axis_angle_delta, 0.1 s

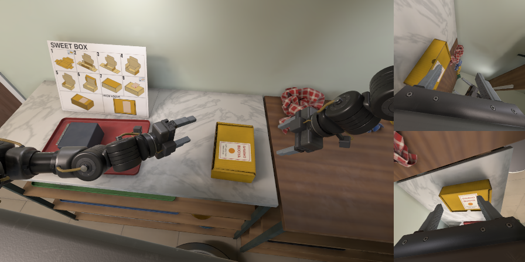R 508 -187 172, 22 38 -90, -97 4 -22, 80. L 479 107 185, 71 -64 -28, 21 -18 96, 80. Base. Head 11 53. Camera 121 12 667, 59 12 -80, 19 -98 0

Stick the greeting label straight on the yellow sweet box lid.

right position: 0.2 0.2 -0.1; rotation: -0.83 0.51 -0.23 0.3
left position: 0.1 0.2 -0.1; rotation: -0.77 0.60 0.22 0.1
base: 0.0 0.0 0.0
